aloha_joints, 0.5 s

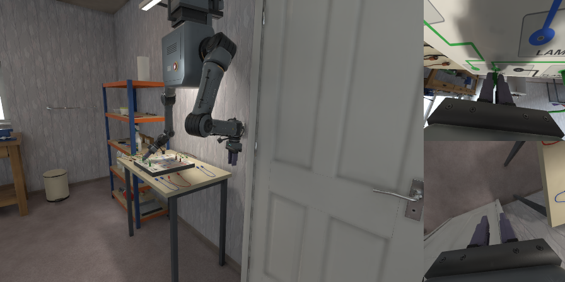R joints -27 9 -20 116 -25 -88 49, 218 -118 989, -4 3 -100, 4 100 3, 25. L joints 7 55 -91 44 -51 -1 -107, -98 628 867, -70 14 -70, -20 -98 1, 11. Torso joints 716. Base. Camera -493 -1053 1355, 51 84 -20, 85 -52 2
[0.131, 0.956, -1.585, 0.765, -0.891, -0.013, -1.862, 0.12, -0.474, 0.154, -0.354, 2.016, -0.434, -1.544, 0.855, 0.27, 0.716, 0.000, 0.000, 0.000]

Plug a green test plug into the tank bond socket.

[0.127, 0.937, -1.584, 0.738, -0.873, -0.007, -1.864, 0.00, -0.474, 0.153, -0.352, 2.017, -0.434, -1.545, 0.853, 0.27, 0.715, 0.000, 0.000, 0.000]
